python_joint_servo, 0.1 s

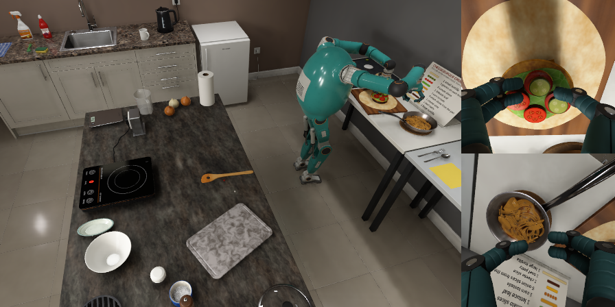R joints 76 96 -58 118 95 -85 -87, 409 -377 1051, 20 -6 -98, -61 77 -17, 26, tips 0 -22 129, 12 21 131, -12 21 131. L joints 88 20 -70 90 -100 93 82, 399 -68 928, 3 1 -100, 100 -8 3, 40, tips 0 29 129, 12 -28 131, -12 -28 131. Torso joints 486. Base. Camera -1049 -1829 2151, 11 71 -69, 99 -16 0
right.servo_j([1.328, 1.683, -1.012, 2.057, 1.653, -1.476, -1.519])
right.gripper.move(0.026)
right.move_thumb(0.000, -0.022, 0.129)
right.move_index(0.012, 0.021, 0.131)
right.move_middle(-0.012, 0.021, 0.131)
left.servo_j([1.539, 0.346, -1.216, 1.573, -1.741, 1.627, 1.434])
left.gripper.move(0.040)
left.move_thumb(0.000, 0.029, 0.129)
left.move_index(0.012, -0.028, 0.131)
left.move_middle(-0.012, -0.028, 0.131)
torso.move(0.486)
base.move(0.000, 0.000, 0.000)

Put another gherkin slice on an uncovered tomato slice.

right.move_index(0.012, 0.020, 0.130)
left.servo_j([1.542, 0.347, -1.214, 1.574, -1.738, 1.630, 1.434])
left.gripper.move(0.041)
